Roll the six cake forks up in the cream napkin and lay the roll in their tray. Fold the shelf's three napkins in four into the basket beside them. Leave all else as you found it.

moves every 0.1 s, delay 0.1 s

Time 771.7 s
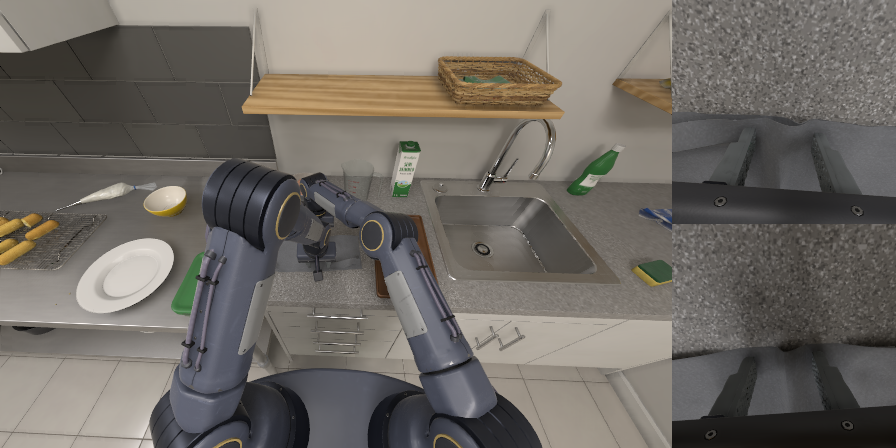C548 R486672388500600493600500503050e527593328 L487671361500598522400500497051e477550305 E503548

hold
hold
hold
hold
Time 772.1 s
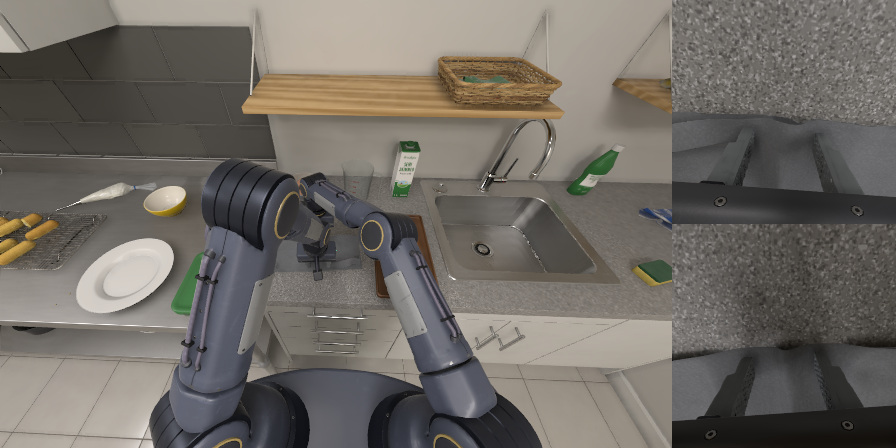C548 R485672388500600494600500503054e527593328 L487671361500598521400500497047e476550305 E503548

hold
R501502498500500500490 L500502498500500500492
R501502498500500500490
R501502498499501500504
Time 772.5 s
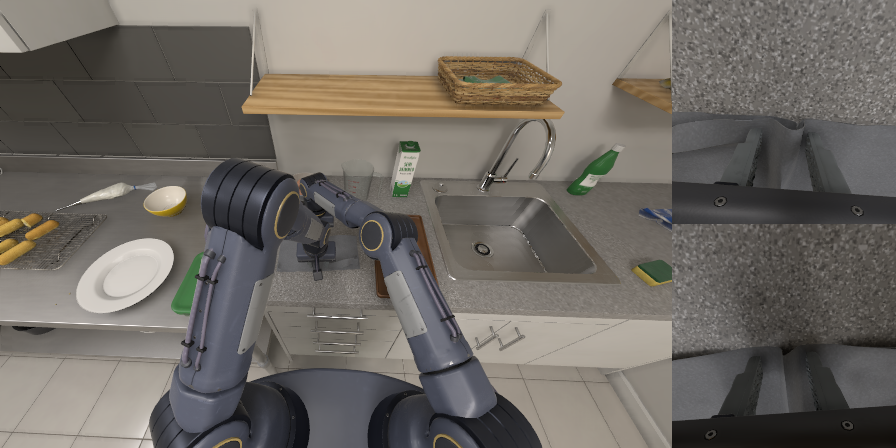C548 R486672388500600494600500503036e527593328 L487671361500598521400500497038e476550305 E503548

hold
R500502498500500500500
hold
L499502498500500500503
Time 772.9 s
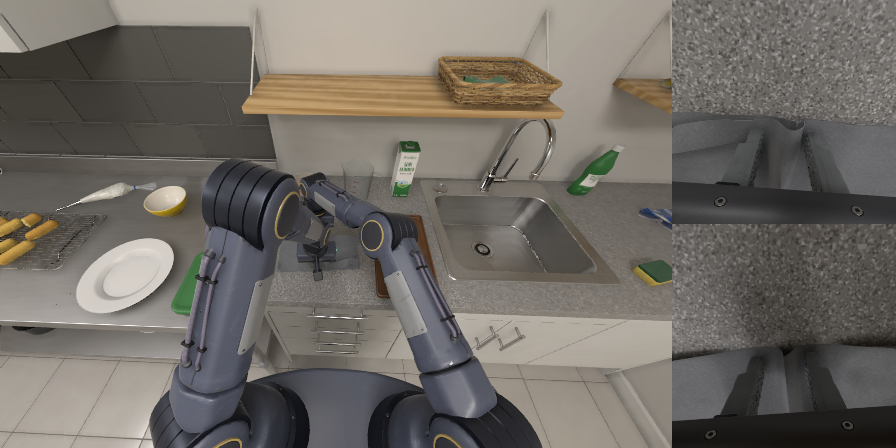C548 R485672388500600493600500503040e527593328 L487671361500598521400500497038e477550305 E503548

hold
R501502499499500500490 L500502498499500500493
R501502499499500500490 L500502499499500500490
R501502498500500500490 L499502499500500500490
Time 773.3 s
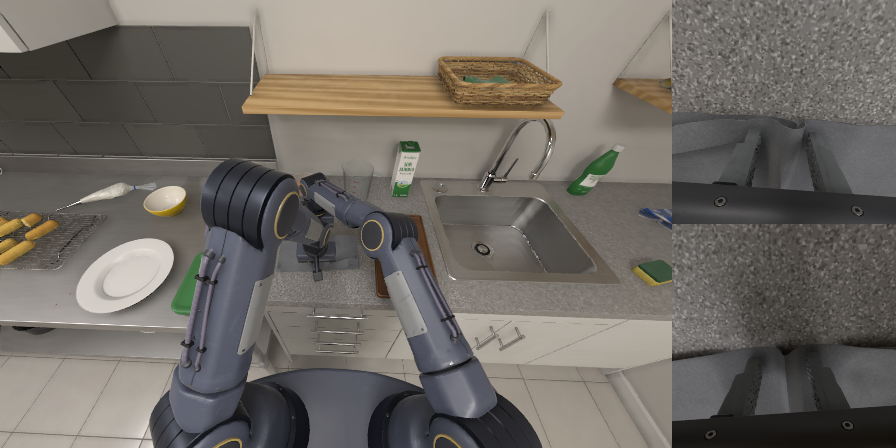C548 R485672388500600493600500503040e527593328 L487671361500598521400500497041e476550305 E503548

R501502498500500500496
R501502498500500500503 L500502498500500500503
hold
hold
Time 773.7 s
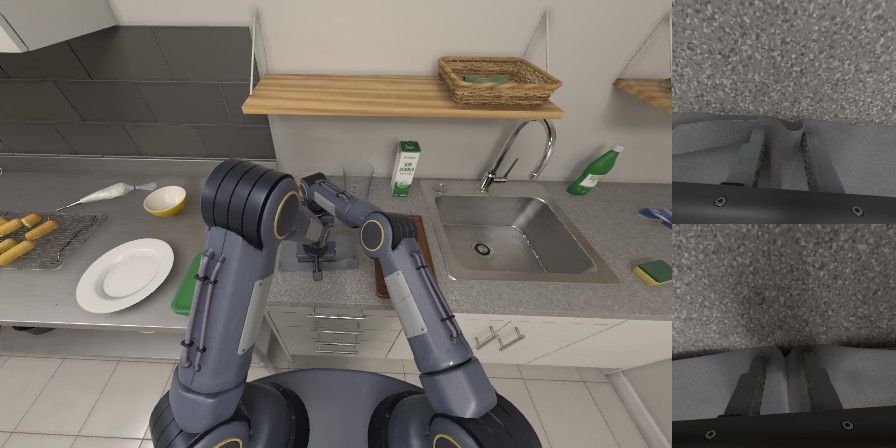C548 R486672388500600493600500503033e527593328 L487671361500598522400500497034e476549305 E503548

hold
R500502499499500500490 L499502498499500500490
R500502499499500500490 L499502498499500500490
R500502498500500500490 L499502499500499500490
L500502499500499501490
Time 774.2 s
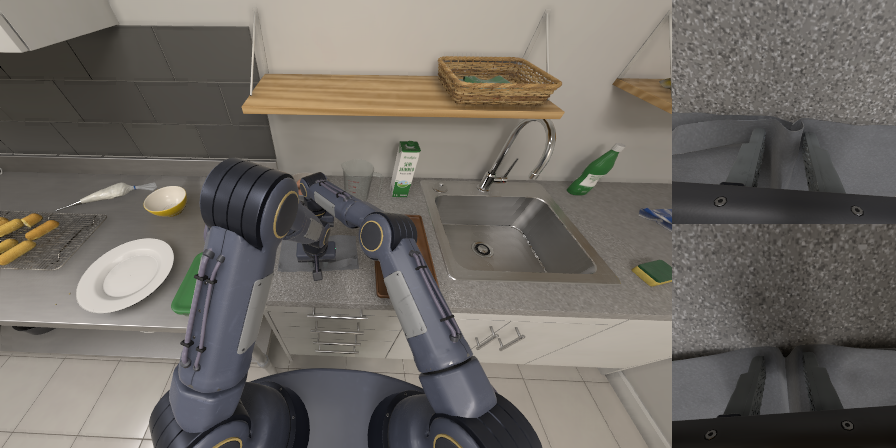C548 R486672388500600493600500503033e527594328 L487671361500598521400500498027e476550305 E503548

L500502498500500501503
hold
hold
hold
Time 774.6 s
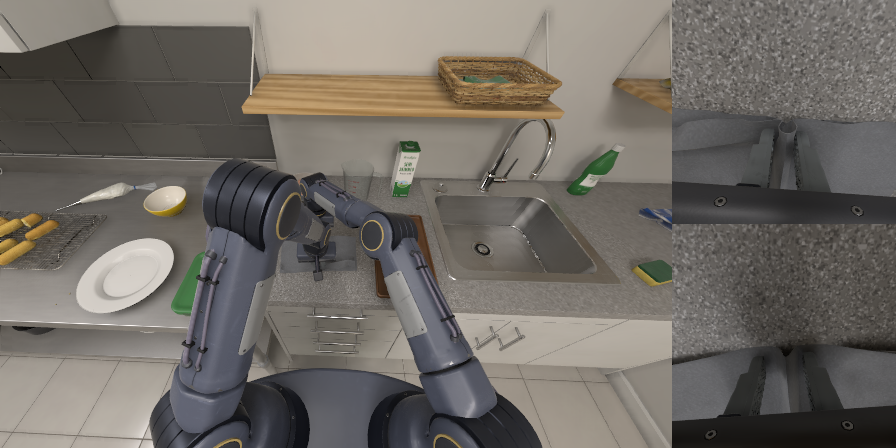C548 R485672388500600493600500503033e527593328 L487671361499598522400500497018e477550305 E503548

hold
R501502499500500500503
R501502499500500500495 L500502499499500500490
R501502498500500500490 L500502499499500500490
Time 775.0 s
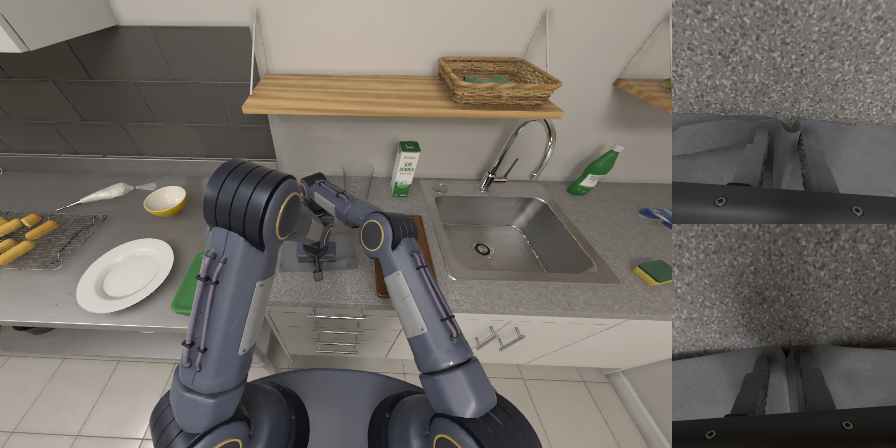C548 R485672388500600493600500503026e527593328 L487671361499598522400500497027e477550305 E503548

R501502498500500500490 L499502499500500500490
R501502499499500500490
L499502498500500500503
R500502498500500500504
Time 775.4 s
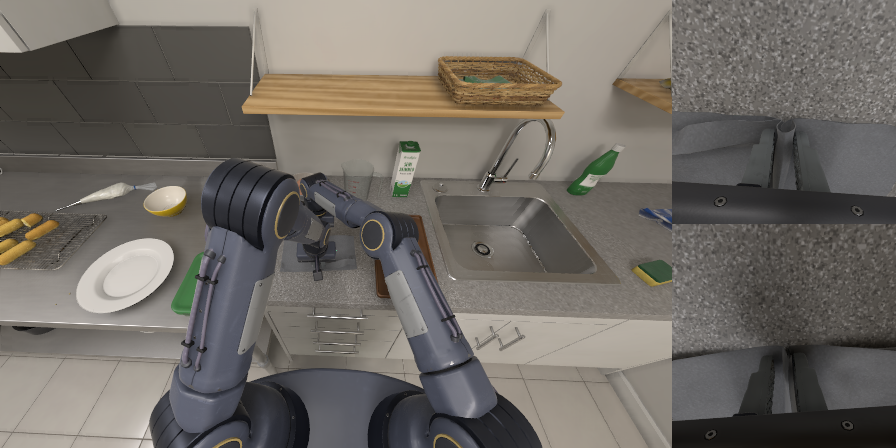C548 R486672388500600493600500503016e527593328 L487671361500598521400500497017e476550305 E503548

hold
hold
hold
R500502498500500500490 L500502498500500500490
R500502498500500500490 L500502498500500500490
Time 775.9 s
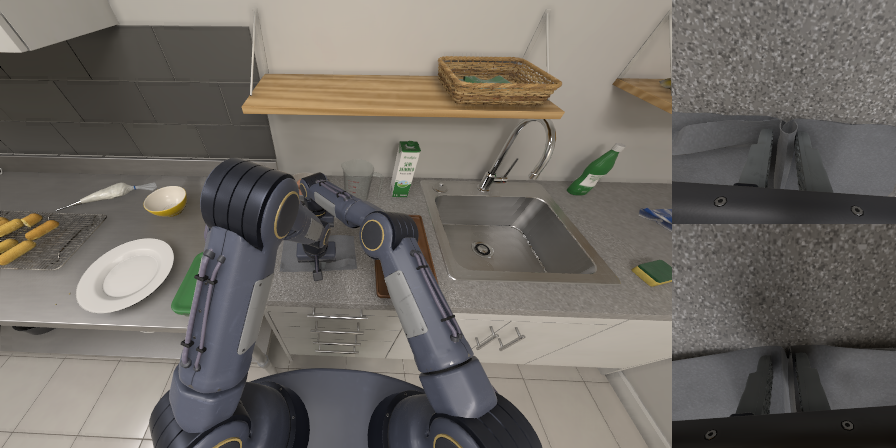C548 R486672388500600494600500503020e527593328 L487671361500598521400500497020e476550305 E503548

R501502499499500500490 L499502498499500501490
L499502499
L500502499500500500503
R500502498
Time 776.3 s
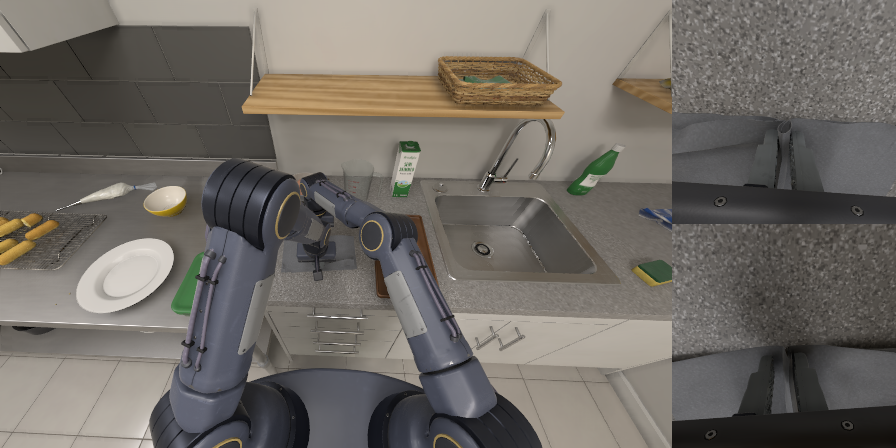C548 R486672388500600493600500503011e527594328 L487671361499598521400500498011e477550305 E503548

R500502498500500500503
hold
hold
R501502498500500500493 L499502498499500500493
